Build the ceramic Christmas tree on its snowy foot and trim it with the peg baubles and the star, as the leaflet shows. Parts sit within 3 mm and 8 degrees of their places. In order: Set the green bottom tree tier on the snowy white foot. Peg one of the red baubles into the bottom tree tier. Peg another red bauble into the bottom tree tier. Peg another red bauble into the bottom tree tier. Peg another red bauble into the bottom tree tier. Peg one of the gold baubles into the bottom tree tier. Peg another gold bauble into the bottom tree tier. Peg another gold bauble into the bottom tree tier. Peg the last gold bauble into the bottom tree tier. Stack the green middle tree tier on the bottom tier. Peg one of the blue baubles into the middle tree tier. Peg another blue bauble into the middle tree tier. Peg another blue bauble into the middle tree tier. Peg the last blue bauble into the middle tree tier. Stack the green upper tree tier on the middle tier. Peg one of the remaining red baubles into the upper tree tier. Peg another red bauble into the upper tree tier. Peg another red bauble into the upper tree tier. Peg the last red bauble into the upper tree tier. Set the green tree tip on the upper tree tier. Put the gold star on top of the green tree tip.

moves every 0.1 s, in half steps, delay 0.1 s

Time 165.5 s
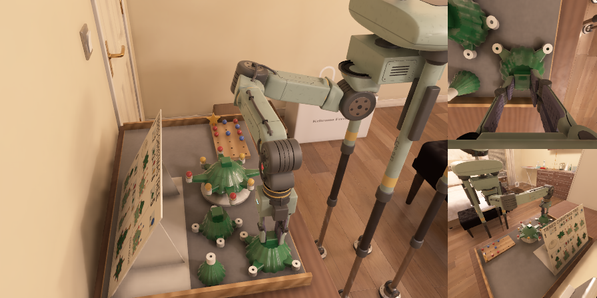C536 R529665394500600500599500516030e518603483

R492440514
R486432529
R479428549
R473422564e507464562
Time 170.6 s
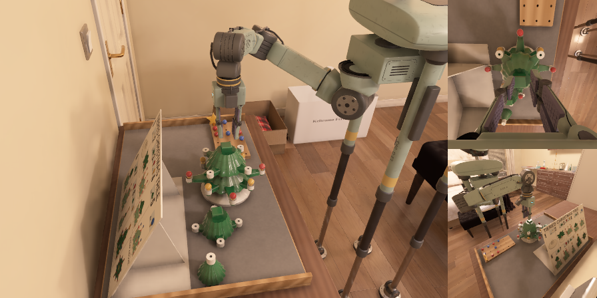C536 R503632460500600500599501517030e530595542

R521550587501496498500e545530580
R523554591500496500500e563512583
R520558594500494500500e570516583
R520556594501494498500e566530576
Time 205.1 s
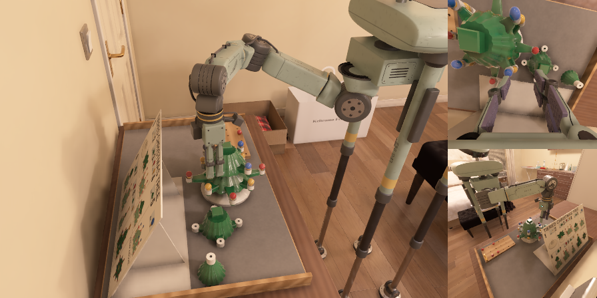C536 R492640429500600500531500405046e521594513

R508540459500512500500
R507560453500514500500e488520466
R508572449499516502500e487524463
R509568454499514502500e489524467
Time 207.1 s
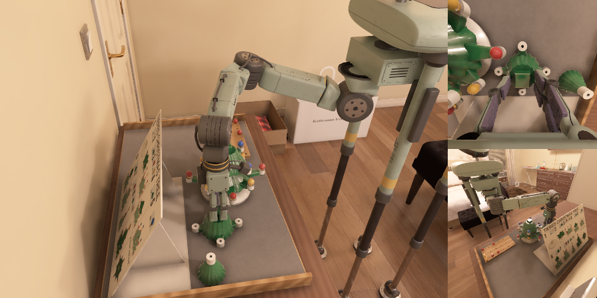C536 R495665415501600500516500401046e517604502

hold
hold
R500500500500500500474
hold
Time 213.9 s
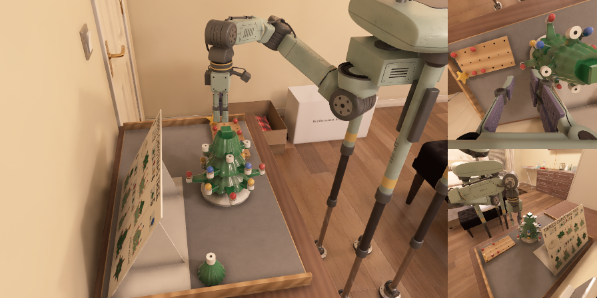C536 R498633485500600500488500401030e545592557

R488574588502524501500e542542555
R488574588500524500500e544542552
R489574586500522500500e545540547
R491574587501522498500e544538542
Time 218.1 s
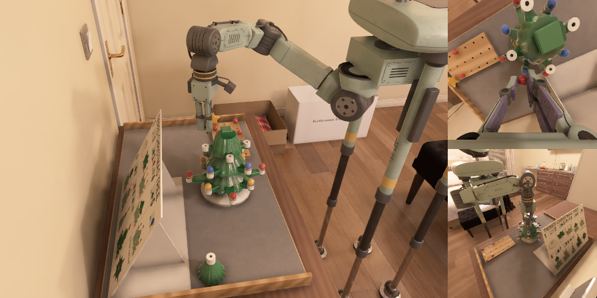C536 R487629466500600500472500404017e534591542

R495486449499494502500e486486458
R493494448499494502500e483494458
R496500455e484498464
R498502476
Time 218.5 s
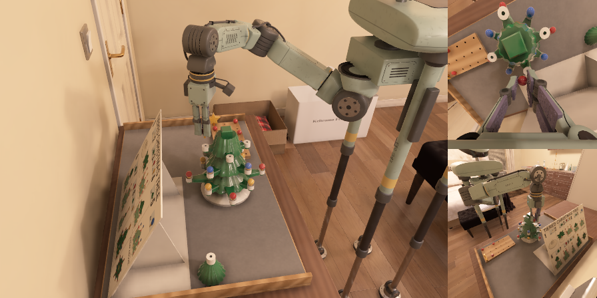C536 R486627453500600500476500403017e529588529

hold
hold
R500500500
hold
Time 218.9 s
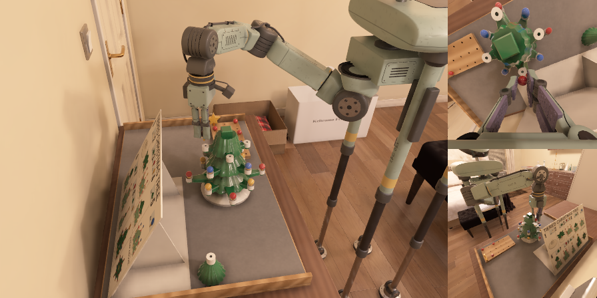C536 R486627453500600500476500403017e529588529

hold
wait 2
R503512500
R506524499
R504528501
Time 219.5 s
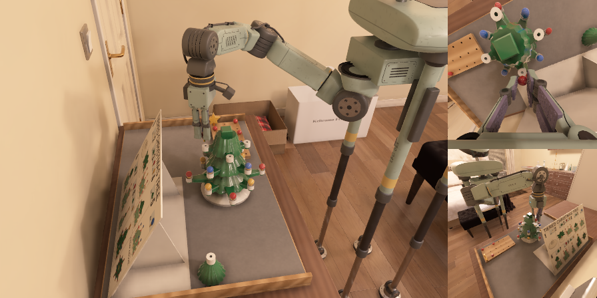C536 R486629453500600500476500403017e528589530

R502524501
R500514500
hold
hold
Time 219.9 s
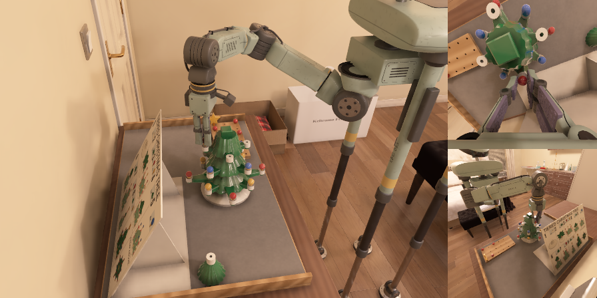C536 R486632453500600500476500403017e528591531

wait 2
R500504500
R500508500
R500510500
R500506500500500500510
R500502500500500500508
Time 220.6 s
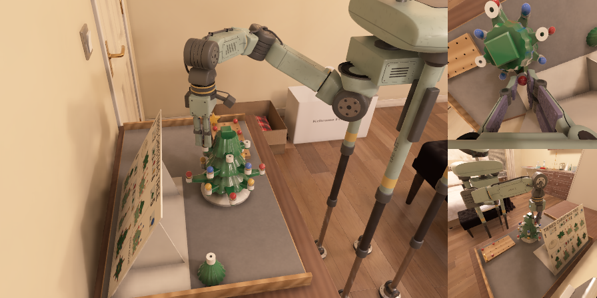C536 R486634453500600500476500403017e528591531

hold
hold
R500496500
R500476500
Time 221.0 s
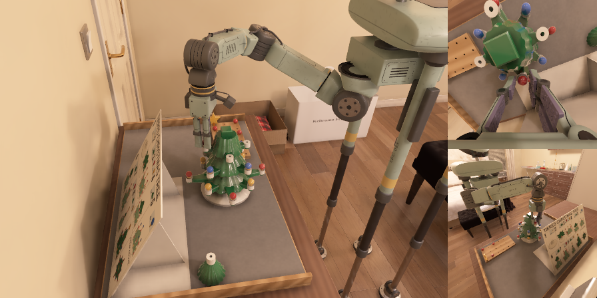C536 R486634453500600500476500403026e527591531

R500454503500498500504e509478491
R507446515500494500500e515474503
R512452531500490500500e519480519
R515462541500488500500
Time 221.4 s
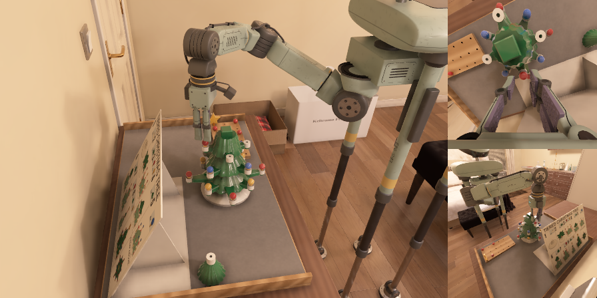C536 R487625455500600500479500402030e530587532

R515470543500488500500
R515480543500488500500
R517492545501488498500
R522516555501484498500
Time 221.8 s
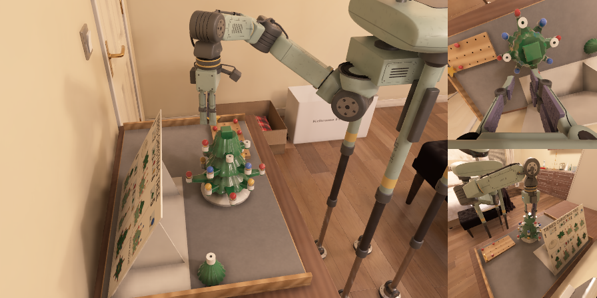C536 R490619463499600499487499401030e533586537

R525540568501480498500e529528568
R528558580500476500500e537540582
R532566588500474500500e542550585
R532566588500474500500e547550581
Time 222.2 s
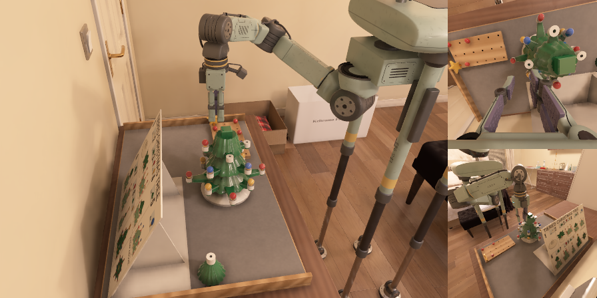C536 R495626476500600500501500400030e539592551

R532568588501474498500e564532579
R534568589501474498500e571526572
R534568589501474498500e572536567
R532568588501474498500e580528563
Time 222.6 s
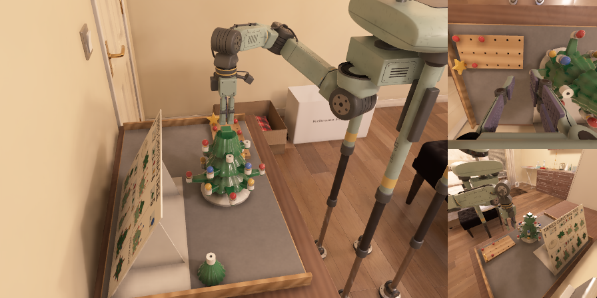C536 R502641495499600500520500402030e552600568

R532568588501476498500e583526556
R532566588500476500500e583542553
R532566585500474500500e577554547
R528566580501476498500e572552537
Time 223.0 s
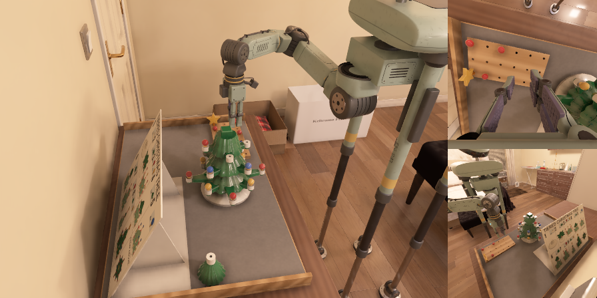C536 R510657516499600500540500408030e573611583

R526560566501480498500e562548528
R517552547501486498500e547536520
R512544531500492500500
R505542514
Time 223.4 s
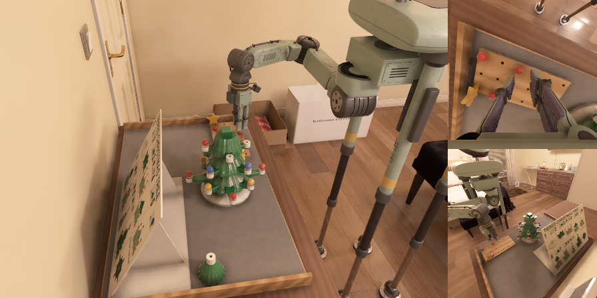C536 R514668527500600499551500414030e582618587

R502538504
R500526500
hold
hold
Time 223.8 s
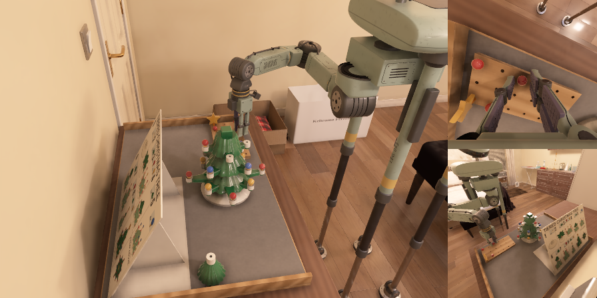C536 R515676529500600499552500414030e584623587

hold
hold
R500500500500498500483
hold
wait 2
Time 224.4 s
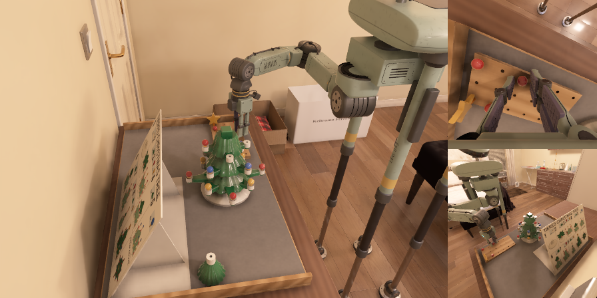C536 R515675529500600500553500415030e584623587

hold
hold
hold
hold
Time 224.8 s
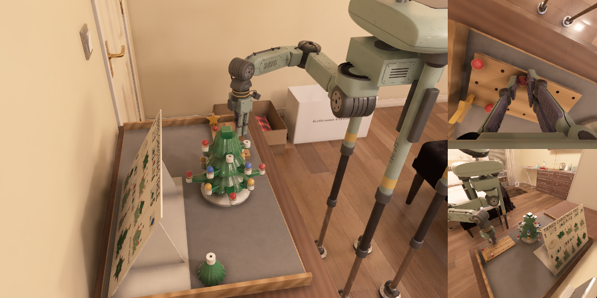C536 R515675529500600500552500415018e584623587

hold
R500500500500500500493
R500496500500500500504
R500478500
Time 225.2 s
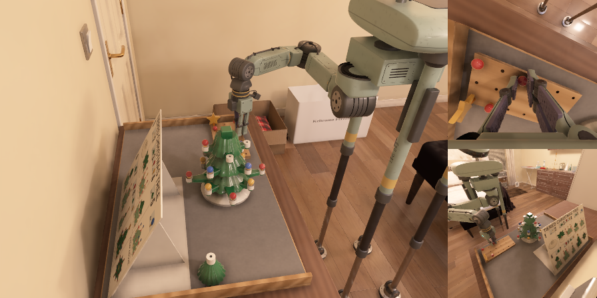C536 R515675529500600500552500415017e584623587

R500460497
R499452487
R500452470e477466491
R500448446e460456483
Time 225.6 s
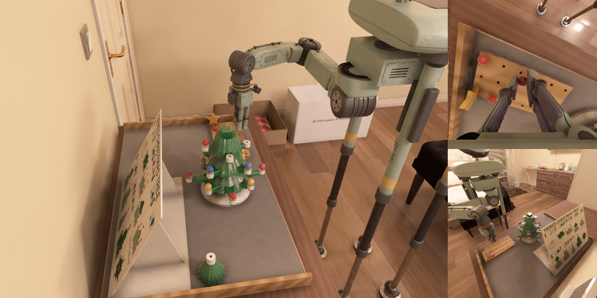C536 R515667527500600500552500415017e583620587

R501444424
R502444412
R501446407
R501446404e429452455
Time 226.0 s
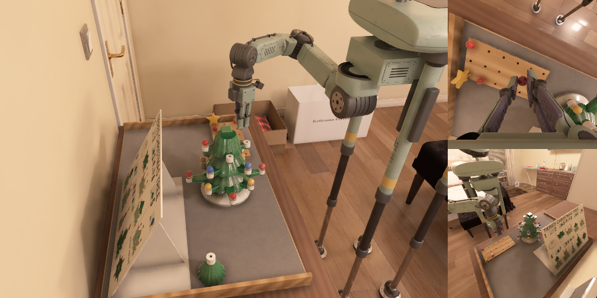C536 R515656512500600500552500415017e573611582

R500446406e434448452
R501446407e437446444
R501446407
R501444404
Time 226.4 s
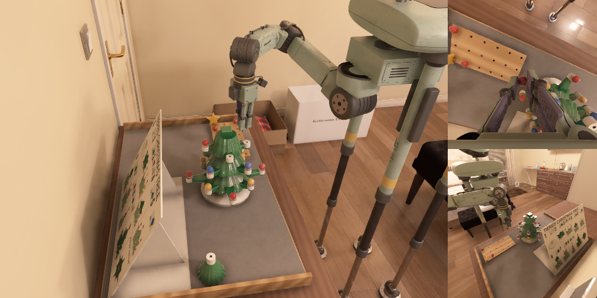C536 R515644492500600500552500415017e558600572

R501446404500500500500
R502446405e451448425
R502448410e450466426
R501456424e449492438
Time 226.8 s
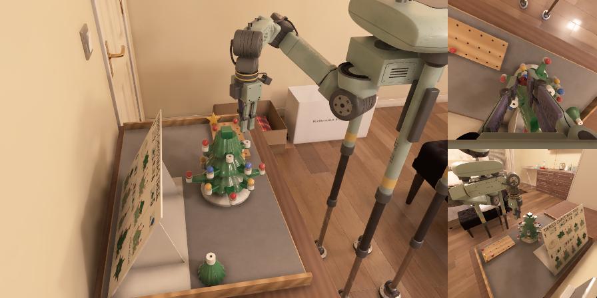C536 R516633472500600501552501415017e546590557

R499470440e461496449
R499482450e472492457
R500490456e482490464
R501496471
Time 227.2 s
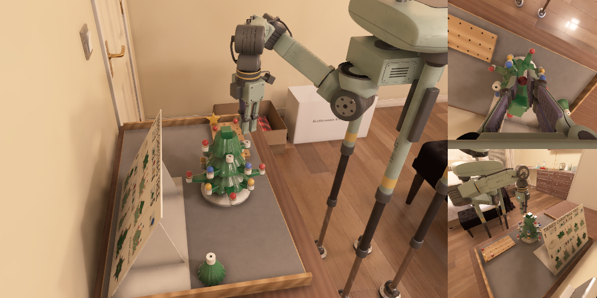C536 R516627458500600501552500415017e537586543

hold
R500500500
hold
hold
